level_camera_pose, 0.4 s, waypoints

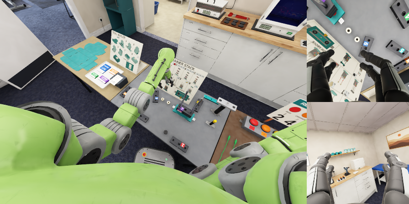R 801 151 171, 90 -37 23, 32 21 -92, 126, tips 18 -74 147, 18 74 147, -18 74 147, -18 -74 147. L 71 615 509, 0 100 0, -98 0 -19, 63, tips 18 13 147, 18 -66 147, -18 -66 147, -18 13 147. Base. Camera 803, 0 87 50, 100 0 0
R700538293590463523532521408126t500500500i500500500m500500500r500500500 L518654377500600500402500481063t500500500i500500500m500500500r500500500 B500500500

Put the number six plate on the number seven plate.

L517659378500600500425500434062t500501500m500501500
